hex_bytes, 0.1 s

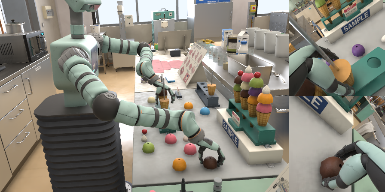R 216 580 783, 1 100 0, 97 -1 -23, 48, tips 13 8 104, 18 68 105, 4 69 106. L 76 481 1175, -1 96 -29, -100 -1 0, 66, tips 13 0 105, 18 -78 105, 3 -78 105. Base. Camera 1398, -2 35 94, 100 6 0

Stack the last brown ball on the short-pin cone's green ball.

8008008008008008009DC80581E8007FE7EE8007FF7ED7F58067FF7EB800800800267800800800800800800800800800800800800
